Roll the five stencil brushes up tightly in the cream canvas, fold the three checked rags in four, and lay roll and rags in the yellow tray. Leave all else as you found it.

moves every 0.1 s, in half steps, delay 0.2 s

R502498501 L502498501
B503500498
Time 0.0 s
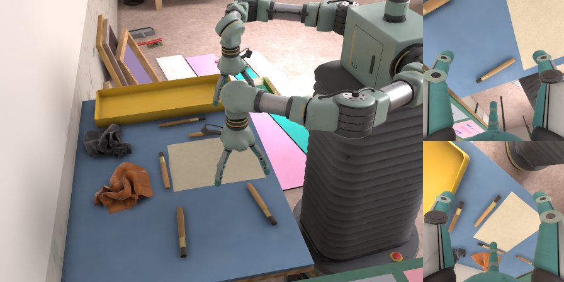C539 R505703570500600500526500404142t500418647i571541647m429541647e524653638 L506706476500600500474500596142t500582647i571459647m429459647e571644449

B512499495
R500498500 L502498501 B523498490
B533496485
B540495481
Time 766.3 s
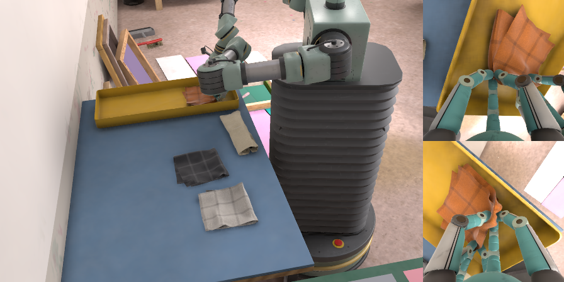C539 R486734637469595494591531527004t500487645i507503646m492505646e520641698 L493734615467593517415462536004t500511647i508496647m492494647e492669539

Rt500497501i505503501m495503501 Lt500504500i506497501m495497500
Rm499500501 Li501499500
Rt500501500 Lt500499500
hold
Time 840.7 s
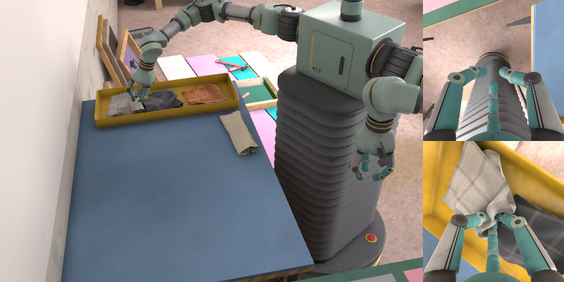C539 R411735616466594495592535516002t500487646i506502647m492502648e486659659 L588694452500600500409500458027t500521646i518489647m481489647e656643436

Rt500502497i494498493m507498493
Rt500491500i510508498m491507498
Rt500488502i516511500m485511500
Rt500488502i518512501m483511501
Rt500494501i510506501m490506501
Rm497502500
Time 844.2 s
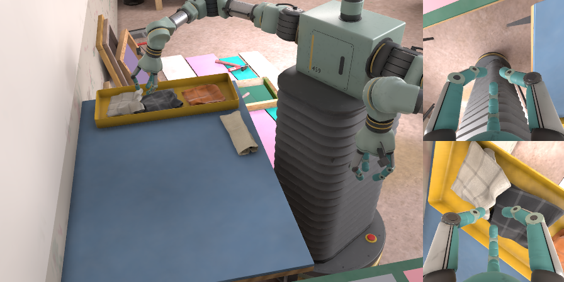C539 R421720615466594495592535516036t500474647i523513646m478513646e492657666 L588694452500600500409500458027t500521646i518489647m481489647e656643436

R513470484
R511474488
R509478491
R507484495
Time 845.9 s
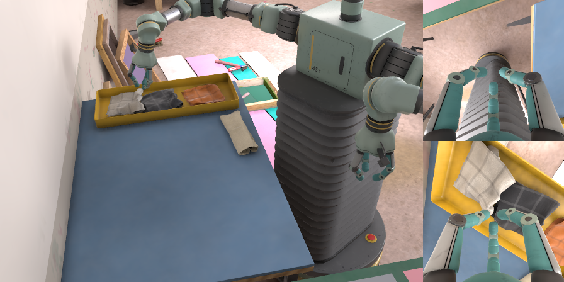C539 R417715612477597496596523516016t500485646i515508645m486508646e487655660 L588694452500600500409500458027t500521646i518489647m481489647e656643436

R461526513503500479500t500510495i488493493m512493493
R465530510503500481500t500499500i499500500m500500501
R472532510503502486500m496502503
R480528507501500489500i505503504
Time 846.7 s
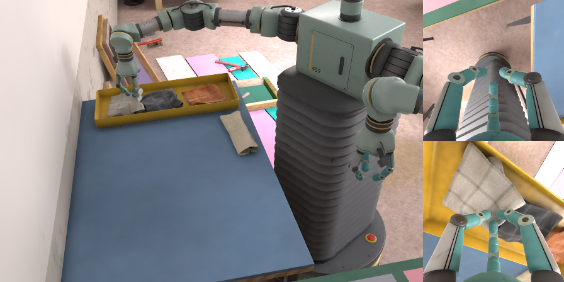C539 R406726616499600499599501516014t500485646i513508647m487507647e475657637 L588694452500600500409500458027t500521646i518489647m481489647e656643436

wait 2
R503500499
R502504501
R503510499
R504514502502500501500
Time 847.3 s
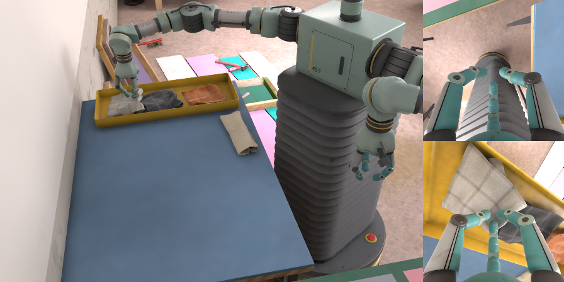C539 R406727616500600499599500516014t500485646i513508647m487507647e474658634 L588694452500600500409500458027t500521646i518489647m481489647e656643436

R504516500
R504518502
R503520499
R503520499
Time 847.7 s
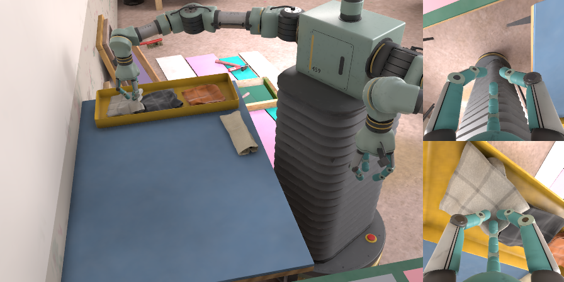C539 R406730616500600500599500516014t500485646i513508647m487507647e474659634 L588694452500600500409500458027t500521646i518489647m481489647e656643436

R503518499
R504514502
R504510502
R503506499
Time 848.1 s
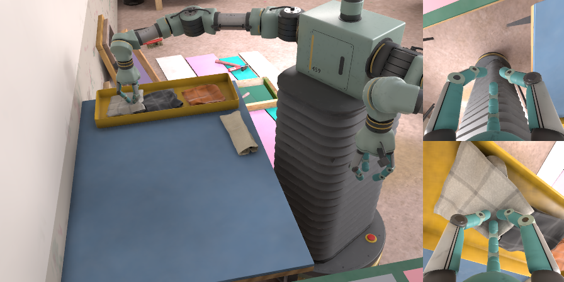C539 R406734616500600500599500516014t500485646i513508647m487507647e473662633 L588694452500600500409500458027t500521646i518489647m481489647e656643436

R503502499
hold
hold
hold
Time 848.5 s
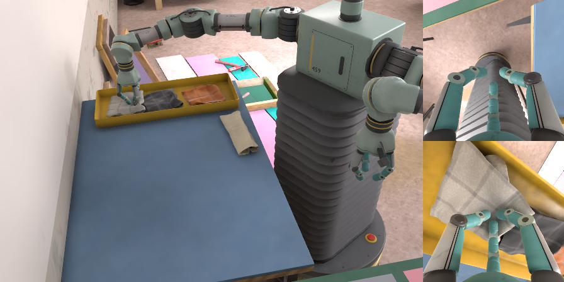C539 R406736616499600500599501516014t500485646i513508647m487507647e473663633 L588694452500600500409500458027t500521646i518489647m481489647e656643436

Rm500501500
hold
R503498499
R503500499
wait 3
Rm499499500
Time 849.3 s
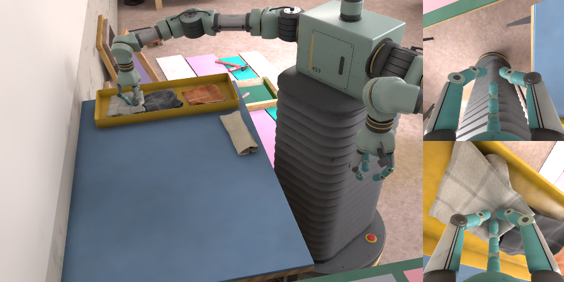C539 R406736616499600500599501516014t500485646i513508647m487508647e473663632 L588694452500600500409500458027t500521646i518489647m481489647e656643436

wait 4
Rt500498501i502500500m498501500
Rt500490500i510505499m490506499
R502498501t500482500i520511499m481511499
R500498500t500476500i529517498m478513500
R500498500t500474500i534520497m477514501
R500498500t500481500i531518496m482511501
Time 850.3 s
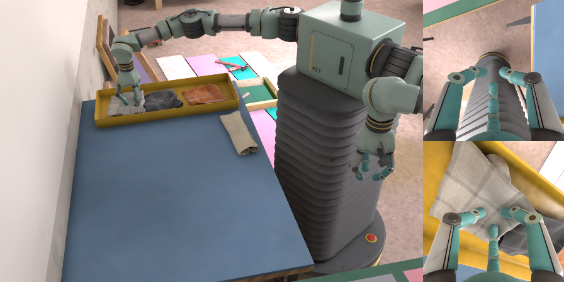C539 R405736616499600500599501516041t500471647i525514646m475514646e473663632 L588694452500600500409500458027t500521646i518489647m481489647e656643436

R499500502i523513496m488507500
R500500500i502502501m491505500
R500500500i490495504
R500498500i492496504m496502500
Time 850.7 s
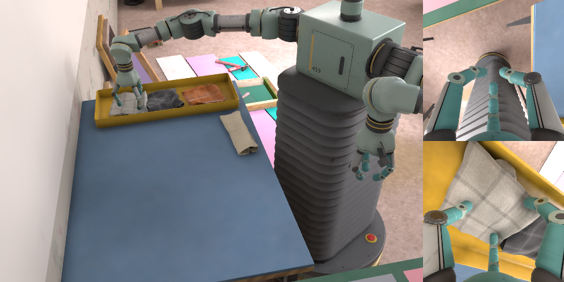C539 R405737616500600500599500516097t500449647i558534642m456526647e473663631 L588694452500600500409500458027t500521646i518489647m481489647e656643436

R498498499t500505499i490494502m507496499
R498500499502500501500t500512498i485491500m516490498
R498500499t500517497i479487498m523486496
Rt500514498
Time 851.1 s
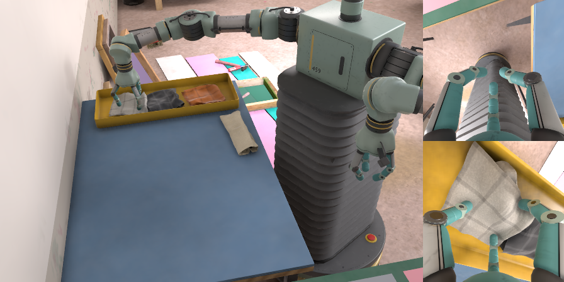C539 R404737616500600500599500516091t500450647i549529646m454527646e473664630 L588694452500600500409500458027t500521646i518489647m481489647e656643436

R500498500t500509500i491495499m510494499
R500498500t500505501m503499501
R500498500i500500501m500500502
R500498500t500502501
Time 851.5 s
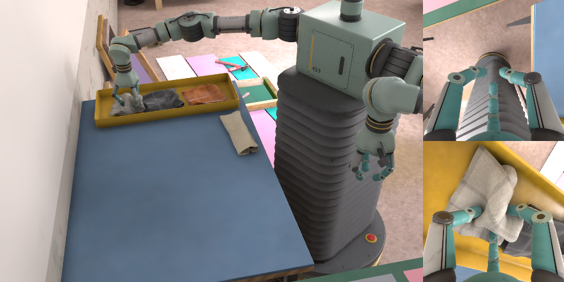C539 R403737616499600501599500516047t500468645i530517645m476514643e472664628 L588694452500600500409500458027t500521646i518489647m481489647e656643436

R500498500i501501501
R498500499m499500501
hold
R500500500i501500500
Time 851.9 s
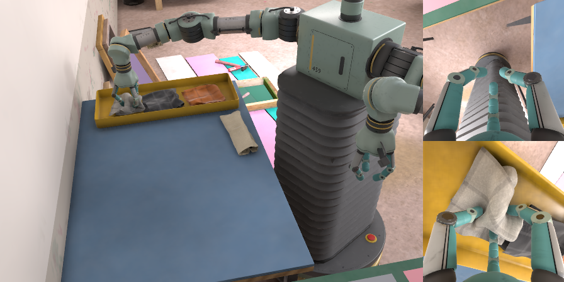C539 R403737616499600500599501516046t500470646i530518646m475514645e472665627 L588694452500600500409500458027t500521646i518489647m481489647e656643436

R500500500
R500500500m499500501
R500500500t500499501i501500501
R500500500
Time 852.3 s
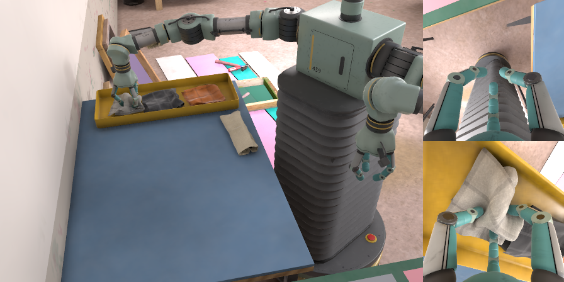C539 R402737616499600500599501516047t500471646i531519646m475515645e472665625 L588694452500600500409500458027t500521646i518489647m481489647e656643436

R500500500m499500501
hold
hold
Rt500501500i500499500
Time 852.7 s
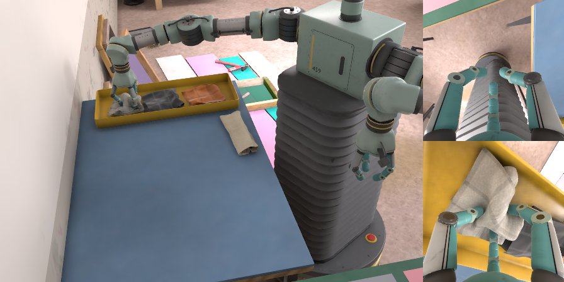C539 R402737616499600500599501516048t500470646i532519647m475515646e471666623 L588694452500600500409500458027t500521646i518489647m481489647e656643436

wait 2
R504494500
R503492499
R504484502
R504478500m501500500
R506470501
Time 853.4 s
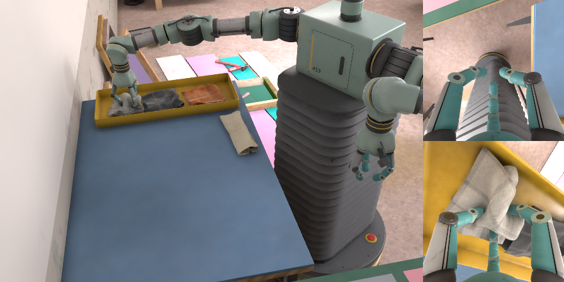C539 R401736615499600500599501516048t500471646i532519647m474515646e471665622 L588694452500600500409500458027t500521646i518489647m481489647e656643436

R509468500
R511468501i499500500
R511468501t500490500i502501500m491504500
R512468502t500482500i510505500m484509500
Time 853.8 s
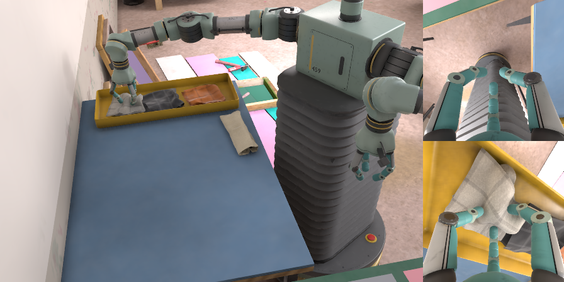C539 R402733616499600501599501516047t500471646i532518647m475515646e471663625 L588694452500600500409500458027t500521646i518489647m481489647e656643436

R513468501499500502500t500479500i513508500m482510500
R516470500500500504500
R518470501500500509500m493504500
R521472500498500512500
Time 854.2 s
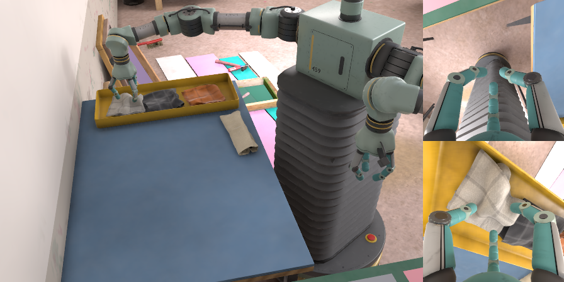C539 R403728616499600501599501516068t500458647i537521647m465521647e472659630 L588694452500600500409500458027t500521646i518489647m481489647e656643436

R522472498497500514500
R520474497496500511500i501500500
R515478497499500511500
R513482498498500508500
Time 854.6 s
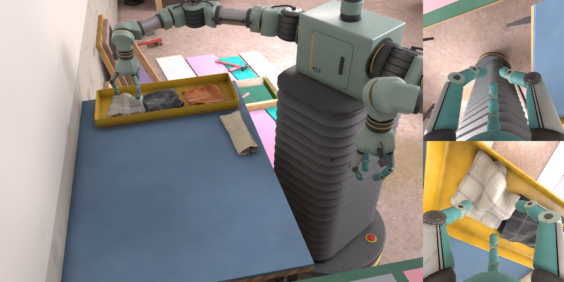C539 R406723615492600500598508516087t500448646i544526647m455526647e476655641 L588694452500600500409500458027t500521646i518489647m481489647e656643436

R510488499499500506500
R507490499
R504494500499500502500
hold
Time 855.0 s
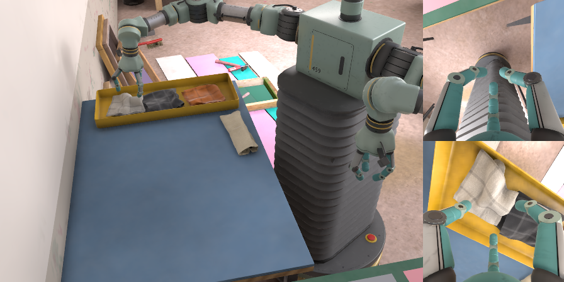C539 R408720615487599499598513516088t500448646i545526647m455526647e479654647 L588694452500600500409500458027t500521646i518489647m481489647e656643436

hold
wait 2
R503498499t500505500i496497500m504497500
R501498498
R500500496t500505500i496498500m504498500
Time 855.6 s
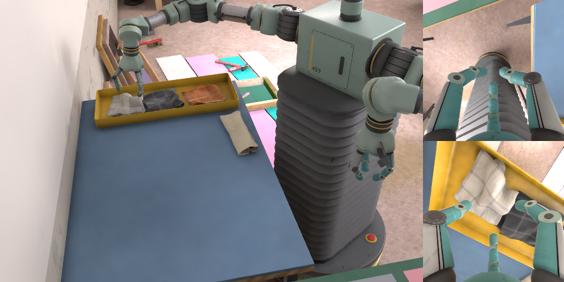C539 R408720615486599498598514516088t500448646i545526647m455526647e479654648 L588694452500600500409500458027t500521646i518489647m481489647e656643436

R501502494t500505500i495498500m504498500
R499502493t500505500i495498500m504498500
R499502493499500502500t500505500i496498500m504498500
R498502492t500505500i496497500m504498500
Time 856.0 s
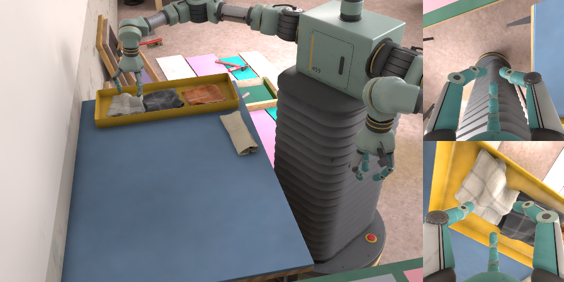C539 R408720614486599498598514516077t500454647i540523647m459523647e479655647 L588694452500600500409500458027t500521646i518489647m481489647e656643436

R499504490t500505500i496497500m504498500
R499504490t500505500i496497500m504497500
R500504491t500505500i495498500m505497500
R499504493501500503500t500505500i495498500m505497500
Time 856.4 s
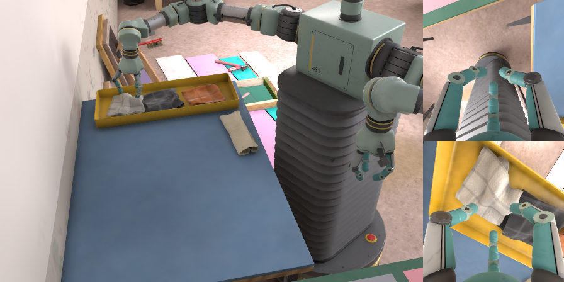C539 R407721613486599498598515516065t500460647i535520647m464521647e478655646 L588694452500600500409500458027t500521646i518489647m481489647e656643436

R499504493t500505500i495497500m505497500
R498504492t500505500i496497500m505497500
R498504492t500505500i496497500m505497500
R498504492t500505500i495497500m505497500
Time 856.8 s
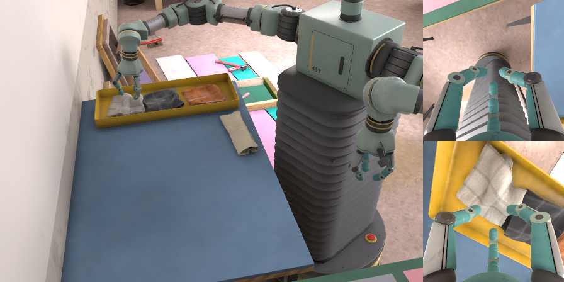C539 R406723611485599498598515516053t500467647i530517647m469517647e478656645 L588694452500600500409500458027t500521646i518489647m481489647e656643436

R499504493t500505500i495498500m505497500
R500504491t500505500i495498500m505497500
R500502491499500502500t500505500i495497500m505497500
R499502490t500505500i496497500m505497500
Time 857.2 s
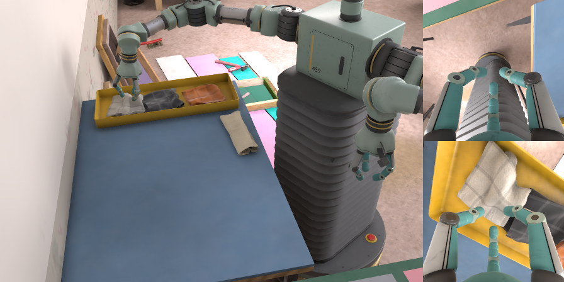C539 R405724610485599498598516516040t500473646i524514647m475514647e477656643 L588694452500600500409500458027t500521646i518489647m481489647e656643436

R498502492t500505500i496497500m505497500
R498504492t500505500i495497500m505497500
R499504493t500505500i495497500m505497500
R499504493t500505500i495497500m505497500
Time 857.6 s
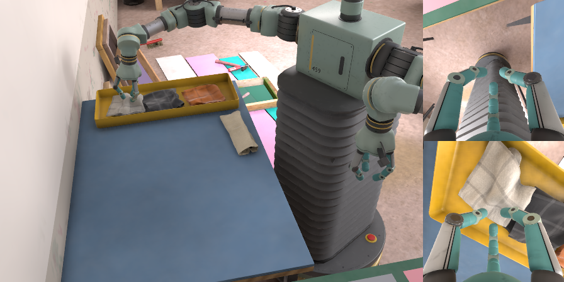C539 R405725608484599498597516516027t500480646i519511647m481511647e477657642 L588694452500600500409500458027t500521646i518489647m481489647e656643436

R499504493499500502500t500505500i495497500m505497500
R498504492t500505500i495497500m505497500
R498504492t500505500i495497500m505497500
R498502492t500503499i496498498m505497498
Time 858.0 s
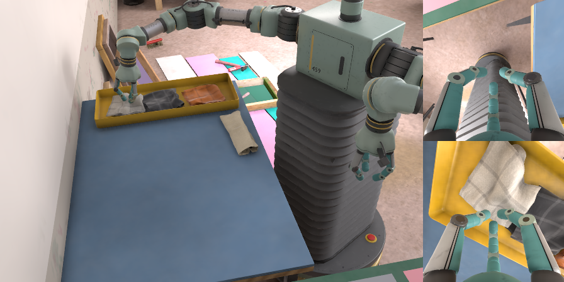C539 R404726607484599498597516516014t500486647i514508647m487507647e476657640 L588694452500600500409500458027t500521646i518489647m481489647e656643436

R499502493t500508496i489494494m511494494
Rt500501500i499499500m501500500
Rt500499501
R503498499
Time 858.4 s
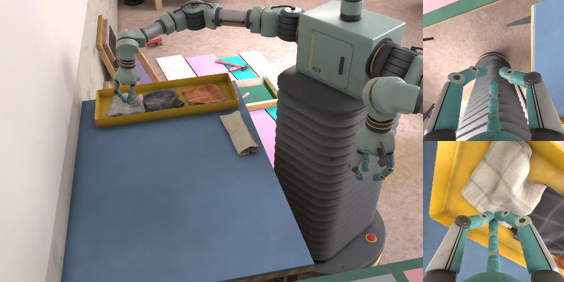C539 R403727605483599497597517516000t500492645i507504645m493504645e475658639 L588694452500600500409500458027t500521646i518489647m481489647e656643436

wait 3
R502500501
R502502501
R502508501
R503512499
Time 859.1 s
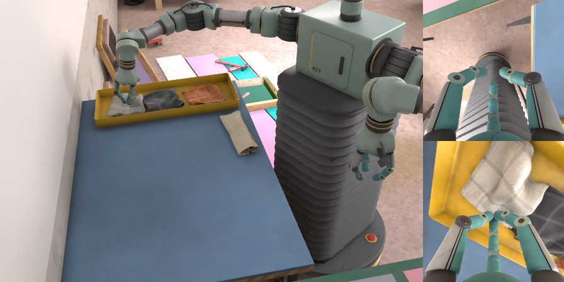C539 R403728605483599497597517516003t500491646i508505647m492505647e475658639 L588694452500600500409500458027t500521646i518489647m481489647e656643436

R503516499499500502500
R503516499
R504516502
R504518502
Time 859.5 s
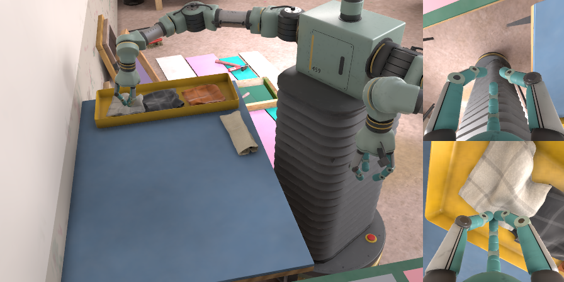C539 R403730605483599497597517516003t500491646i508504647m492505647e475660638 L588694452500600500409500458027t500521646i518489647m481489647e656643436

R502516501
R502512501
R502508501
R503506499
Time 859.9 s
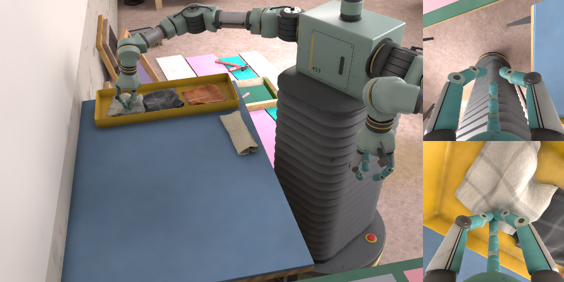C539 R403734605483598497597518516003t500491646i508504647m492505647e475661638 L588694452500600500409500458027t500521646i518489647m481489647e656643436

R503502499
hold
hold
hold
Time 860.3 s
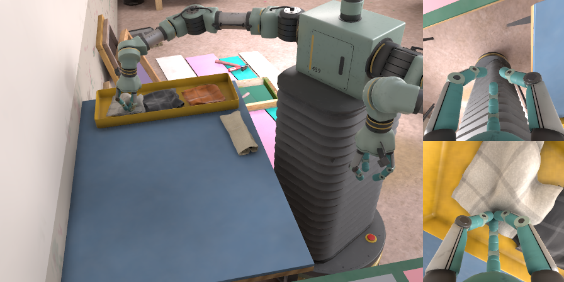C539 R403736605483598497597518516003t500491646i508504647m492505647e475662638 L588694452500600500409500458027t500521646i518489647m481489647e656643436

hold
R502498501
hold
R503500499
hold
hold
Rm499500500
hold
Ri500501500
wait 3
R501498498
R497498496
R497498494
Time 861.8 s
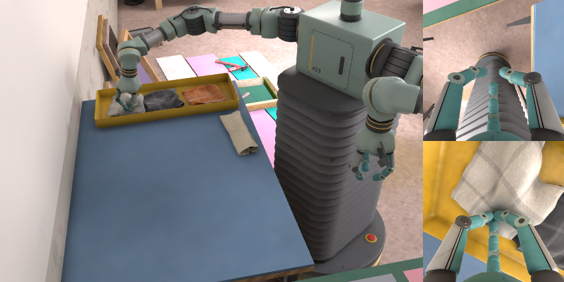C539 R403736605483598497597518516003t500491646i508505646m492504646e475662638 L588694452500600500409500458027t500521646i518489647m481489647e656643436

R495498493
R497498494
R498498492
R498498492
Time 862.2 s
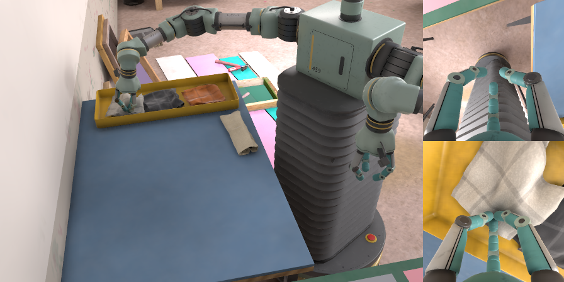C539 R402736604483598497597518516003t500491646i508505646m492504646e474663636 L588694452500600500409500458027t500521646i518489647m481489647e656643436

R496498491m499501500
R495498493
R497498494
R497498494i500499501m500501501
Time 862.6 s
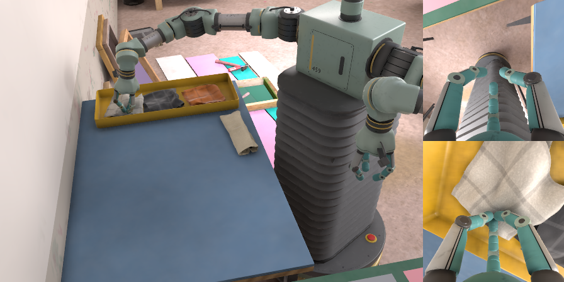C539 R401736602483598497597518516003t500491646i508505646m492504646e474663634 L588694452500600500409500458027t500521646i518489647m481489647e656643436

R497498494
R498498492
R498500492
R497498494
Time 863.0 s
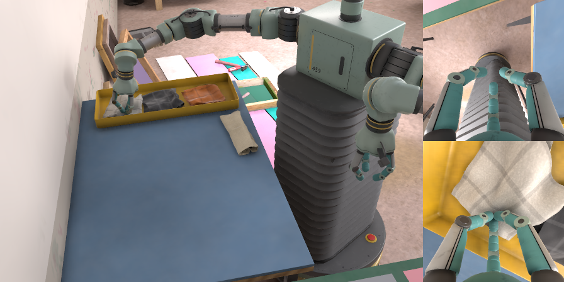C539 R400736601483598497597518516003t500491646i508505647m492505647e473663632 L588694452500600500409500458027t500521646i518489647m481489647e656643436

R497498494i501500500
hold
Rm499500500
hold
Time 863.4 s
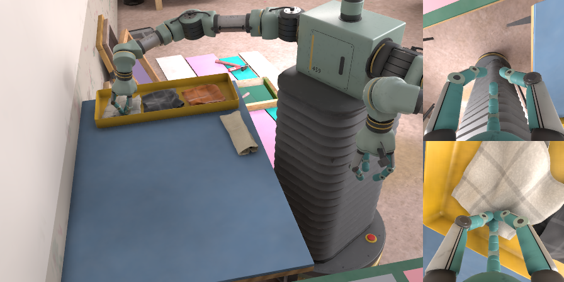C539 R399736599483598497597518516002t500491646i508504647m492505647e473663630 L588694452500600500409500458027t500521646i518489647m481489647e656643436

R502500501
Ri501501500
hold
Ri501501500m499501501
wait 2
R502496501
R502492501m498501501
R502486501
R503476504
